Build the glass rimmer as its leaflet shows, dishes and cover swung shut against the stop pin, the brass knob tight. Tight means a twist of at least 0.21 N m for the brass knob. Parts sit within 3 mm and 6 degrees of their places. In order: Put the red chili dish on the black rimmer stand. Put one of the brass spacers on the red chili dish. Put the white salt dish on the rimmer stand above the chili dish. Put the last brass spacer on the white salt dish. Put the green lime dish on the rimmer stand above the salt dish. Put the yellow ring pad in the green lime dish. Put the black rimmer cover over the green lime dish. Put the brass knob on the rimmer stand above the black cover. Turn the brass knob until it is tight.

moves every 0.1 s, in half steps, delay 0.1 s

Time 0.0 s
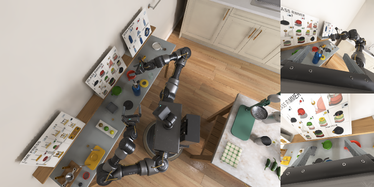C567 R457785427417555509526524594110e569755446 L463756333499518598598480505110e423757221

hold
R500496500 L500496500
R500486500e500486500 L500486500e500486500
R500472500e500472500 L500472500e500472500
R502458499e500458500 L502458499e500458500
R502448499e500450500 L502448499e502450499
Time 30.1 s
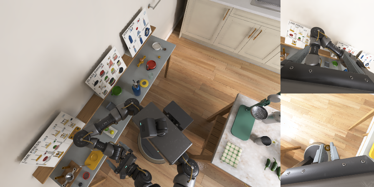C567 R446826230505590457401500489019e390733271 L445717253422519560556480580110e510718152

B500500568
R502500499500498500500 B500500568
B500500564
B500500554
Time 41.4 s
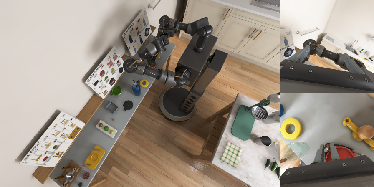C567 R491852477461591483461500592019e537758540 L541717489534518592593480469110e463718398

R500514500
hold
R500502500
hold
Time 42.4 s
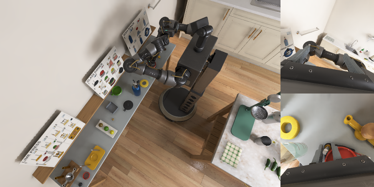C567 R491855477461591483461500592028e537761540 L541717489534518592593480469110e463718398

hold
R505492504500504500500
R513478509502512499500
R528470518501526497500e498470504
R546472528501542494500
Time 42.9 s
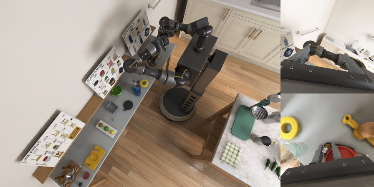C567 R492854478461591485463500593027e538759540 L541717489534518592593480469110e463718398

R561478540502556492500
R568480544501566490500
R568482547501570490495
R566482548501572490500
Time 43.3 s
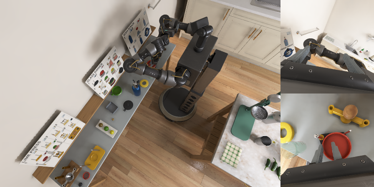C567 R502849485462592498496500600027e537755540 L541717489534518592593480469110e463718398

R562486546499572491500e485470476
R561488544498574489500e483456473
R557490545496572490500e488456481
R551490543496572490500e492454484
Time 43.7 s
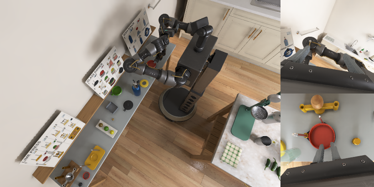C567 R514846494470595513542501591022e535749536 L541717489534518592593480469110e463718398

R544492543495572492500e498458494
R538492542495572492500e506468510
R533496541493572493500e515484528
R528498541492572495500e521496537
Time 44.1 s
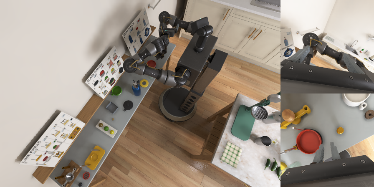C567 R523844502483596521579501562022e534741536 L541717488534518592593480469110e463718398

R523498540491570496500e526500541
R520498542491570496500e531498549
R516500544491570496500
R513500546492572498500
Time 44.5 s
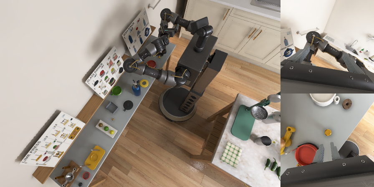C567 R528844510496598520598500519022e539741544 L541717489534518592593480469110e463718398

R512502549491570501500
R507500557492570503500
R502500563490570504500
R495500567490570504500
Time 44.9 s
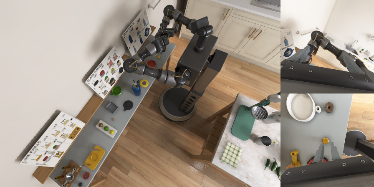C567 R530844519504599514596500471022e548742555 L541717488534518592593480469110e463718398

R489500569492570505500
R483502567494570506500
R480502565494570506500
R479502561494570506500
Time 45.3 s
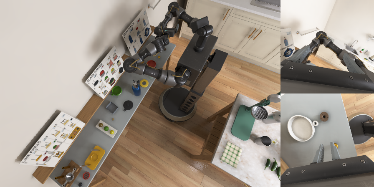C567 R528844532506600506572500431022e559743566 L541717489534518592593480469110e463718398

R479502553495568508500
R481504548498564508500
R484504538498554508500
R486502530499542506500
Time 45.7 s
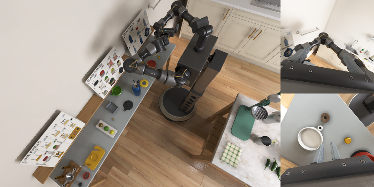C567 R524845543503600501535500406022e567746571 L541717489534518592593480469110e463718398

R492502517499526503500
R495500508
hold
hold
